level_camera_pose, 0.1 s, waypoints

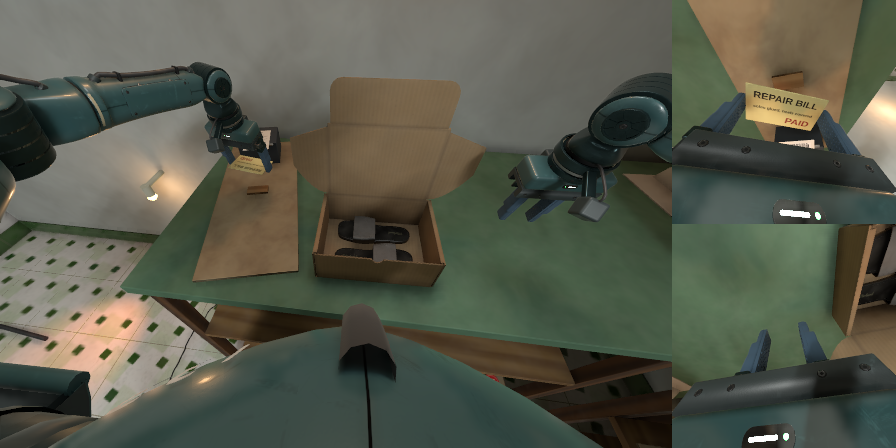R 336 323 317, 2 98 20, -100 0 10, 40. L -227 372 549, 5 98 20, -95 -1 30, 99. Base. Head 5 48. Camera 486, 0 74 67, 100 0 0
R584581329502598520400500510040 L443593387505598520405499530099 B500500500 E500500

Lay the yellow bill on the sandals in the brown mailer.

L451588367505598520405499531094 E499500
